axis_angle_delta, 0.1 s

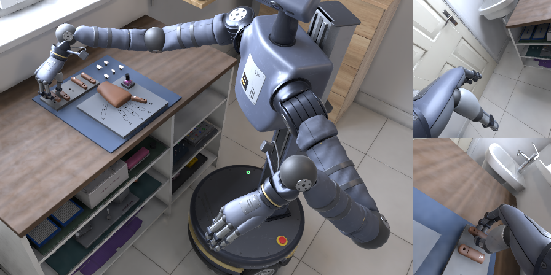R 724 -314 55, 3 3 -100, 81 58 4, 12, tips 15 32 124, 23 60 126, 6 60 126, -10 41 60, -21 41 54. L 351 458 232, 0 0 -100, -100 0 0, 96, tips 15 12 123, 21 -106 124, 4 -106 125, -13 -107 122, -28 -104 102. Base. Camera 622 866 1032, -27 -63 -73, -95 31 8

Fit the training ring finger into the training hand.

right position: -2.2 0.7 2.9; rotation: -0.01 0.02 1.00 0.5; gripper: 0.0; thumb: 0.1 1.0 -0.3; index: 0.0 -0.4 -0.1; middle: 0.0 -0.5 -0.2; ring: 0.0 0.1 -0.2; little: 0.0 0.0 -0.2
left position: 0.0 0.0 0.0
base: 0.0 0.0 0.0
